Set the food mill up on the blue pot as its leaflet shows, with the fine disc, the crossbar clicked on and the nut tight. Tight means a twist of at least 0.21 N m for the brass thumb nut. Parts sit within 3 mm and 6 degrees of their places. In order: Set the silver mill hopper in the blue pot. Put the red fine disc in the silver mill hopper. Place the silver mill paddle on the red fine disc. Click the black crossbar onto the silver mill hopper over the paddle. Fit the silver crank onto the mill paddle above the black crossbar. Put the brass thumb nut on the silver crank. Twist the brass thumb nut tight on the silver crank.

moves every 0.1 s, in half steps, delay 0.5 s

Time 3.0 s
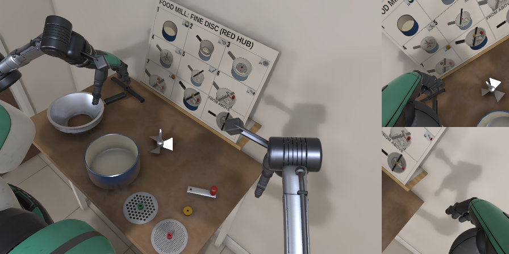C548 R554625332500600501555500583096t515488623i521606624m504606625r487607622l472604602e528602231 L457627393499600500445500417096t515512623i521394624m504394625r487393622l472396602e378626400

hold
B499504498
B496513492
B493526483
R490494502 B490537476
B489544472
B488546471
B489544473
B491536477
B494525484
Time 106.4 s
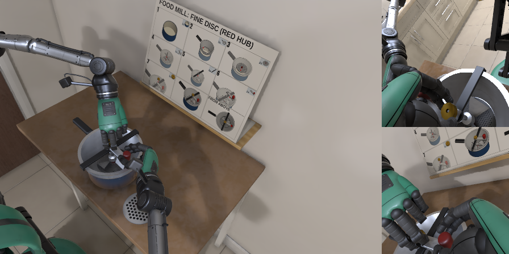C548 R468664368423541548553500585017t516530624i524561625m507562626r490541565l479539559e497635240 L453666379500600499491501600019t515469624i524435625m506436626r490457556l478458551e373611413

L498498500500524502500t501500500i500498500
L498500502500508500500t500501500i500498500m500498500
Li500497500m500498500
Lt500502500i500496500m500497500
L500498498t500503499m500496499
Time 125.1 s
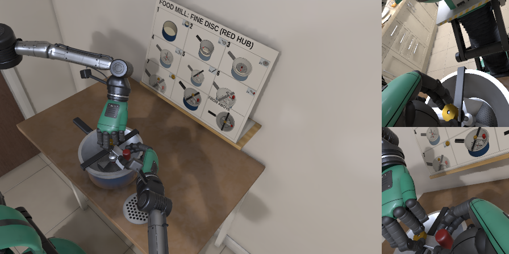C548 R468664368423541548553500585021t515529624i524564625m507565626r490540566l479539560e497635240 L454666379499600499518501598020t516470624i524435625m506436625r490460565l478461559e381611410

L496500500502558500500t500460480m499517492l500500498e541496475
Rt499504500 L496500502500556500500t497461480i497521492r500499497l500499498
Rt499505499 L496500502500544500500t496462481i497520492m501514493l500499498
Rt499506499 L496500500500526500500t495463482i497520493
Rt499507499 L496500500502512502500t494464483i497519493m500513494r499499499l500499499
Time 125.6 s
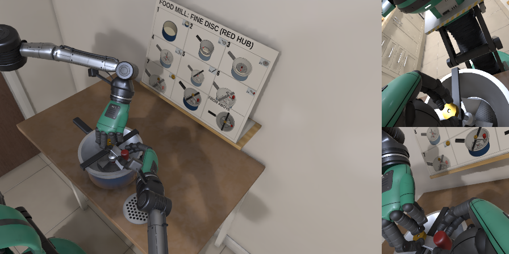C548 R468664367423541548553500585023t515526625i524564625m507565626r490540566l479539560e497635240 L454666379500600499543501590018t520469624i524435625m506438624r490460560l479460555e388611407

Rt499508498 Lt493464483m500512494l500499499
Rt498509498 L494500502t492465483r500499499
Rt498509498 Lt491465484i497518494r500498499
Rt498509498 L494500502
Lt492470487i498515495m500510495r500499500
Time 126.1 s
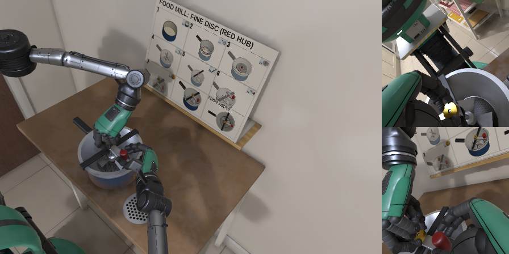C548 R468664367423541548553500585025t516525625i524564625m507565626r490540566l479539560e497635240 L454666379500600498571501570018t523469624i524435625m506439624r490459557l478459552e393611403

Rt498509498 Lt496487496i499507498m500504498r500501500
Lt500501500i501500500m500499500
Rt499508498 Lt500501500i500499500
Lt499501500i500498500m500498500
Rt500504498m499499499 Lt499501500i500497500m500498500
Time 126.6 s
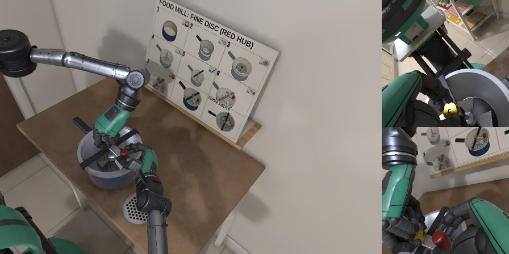C548 R468664367423541548553500585022t515527625i524564625m507565626r490540566l479539560e497635240 L453666379499600499571501570018t522469624i524434625m505439624r490457556l478458551e393611403

Rm499498499 Lt499504500i500495500m500496500r500500501l500500501
Rt500502499i499500500 Lt495506500m501494500r500501504l500501501
Rt501502500m500497499 Lt494504500i500499500m501495501l501502505
Rt501501500 Lm501497501r500501506l500501503
Rt501501500m500497499 Lt497500500l501501505
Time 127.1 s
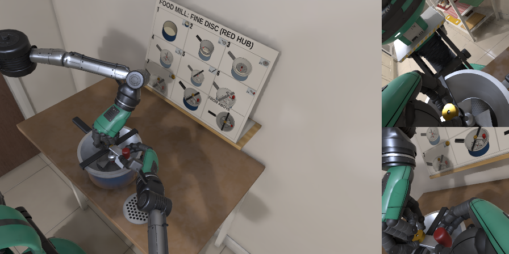C548 R468664368423541548553500585019t514532624i524565625m507566626r490540566l479539560e497635240 L453666379499600499572501570023t523472624i524433625m505436624r490458556l478458551e393611403

Rt501501500m500497499 Lr500500503l501501504
Rt501500500 Lr500500502
Rm500497499 Lr500500502l500500502
Rm500497499 Lr500500502
Rt501500500 Lt499499500i500501500m500502500r500501502l500500501
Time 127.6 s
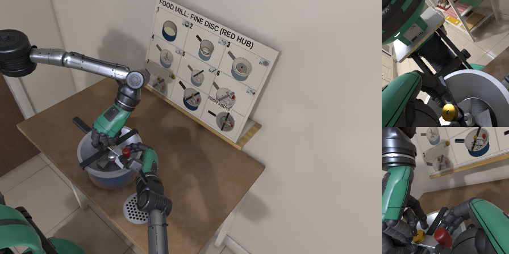C548 R468664368423541548553500585019t514531624i523565626m506566625r490540566l479539560e497635240 L453666379499600499572501569033t517477624i524429625m506430625r490459562l478460555e393611403

L500500500500500498500t499495500i500504500m500505500
Li500504500
L500498502t500496500i500504500m500505500
Lt500496500i500504500m500505500
Lt500501500i500505500m500501500
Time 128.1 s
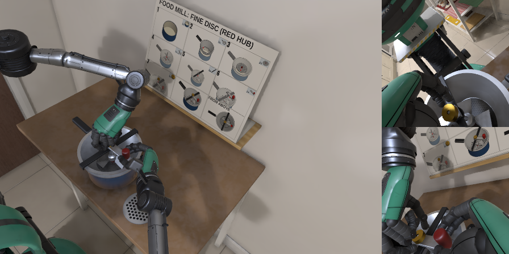C548 R468664368423541548553500585020t515530624i523565626m506565625r490540566l479539560e497635240 L453666379499600499572501569033t516477624i524430625m506430625r490459565l479461559e393611403

L500500500t501497499i499501500m500502499
Rt500501501 Lt501488497i499504498m500506497r500499498l500500498
L502500498t502483495i498506497m500508496r500500497
Rt500501500 L504500496r500500497l501500497
Rm501499500 Li499507498m500508497r500500497
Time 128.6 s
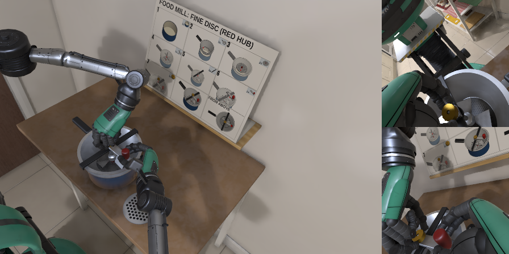C548 R468664368423541548553500585021t515529624i523565626m506564625r490540566l479539560e497635240 L453666379500600499572501569023t515473625i524435626m506436626r490460566l479461560e393611403

L502498496t501486496r500500497l501499498
Lt501485496i499509498m500509497r500500497l501500498
L500498500r500500497l500500498
L498498502t501488497i499507499m500507498l500500498
Rt499500500m499499500 Lt500495499i499502499m500503499r500499500l500499500
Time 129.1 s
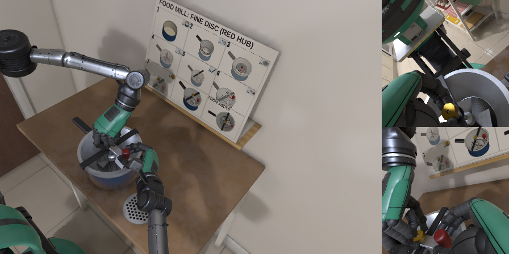C548 R468664368423541548553500585021t515529625i523565626m506564625r490540566l479539560e497635240 L453666379500600499572501569020t515471624i524435625m506436625r490460563l479461557e393611403

Lt500500499i500499500m500499500r500500502l500500501
Lt500501500i500498500
Lt500501500i500498500m500498500
Lt500502500i500497500m500498500
Rt500500499 Lt500502500i500497500m500497500
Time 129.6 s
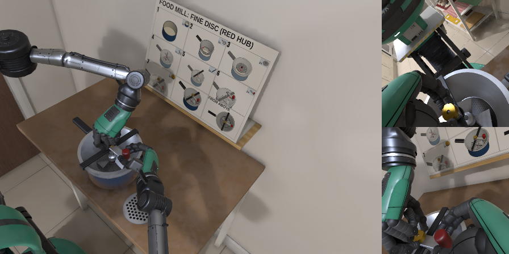C548 R468664368423541548553500585021t515529625i523565626m507564625r490540566l479539560e497635240 L453666379500600499572501569022t515472624i524435625m507436626r491460560l479460554e393611403

Rm500500499 Li500499500
Lm500497500r500500502l500500502
Lt500501500i500499500
L500500500t500502500r500500502l500500503
Lr500500502
Rt500500501m500500501 Ll500500502
Lr500500502
hold
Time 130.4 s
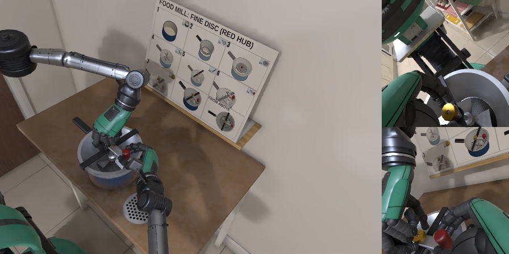C548 R468664368423541548553500585022t515528624i523565626m506565625r490540566l479539560e497635240 L453666379500600499572501569030t515475624i524431625m507430626r491460563l478460557e393611403

Rt500499500i501501500m500502500 L500498500t500502500i499498500m500498499
R512492492t500493500i501507500m500507500 L498482500t500508500i499492500m500492499e500486500
R531484481t500488500i500512500m500512500 L498460500500498500500t500509500i500491500m500491500e494476502
R545474471498500500500t500488500i500512500m500512500 L490440504500488500500e484470509
R553466468 L480434509500476500500e461472521
R559454464500500500500 L465438517500462500500e439474532
R563446460 L457452521500452500500e429478536
R559446464 L453458521498446500500
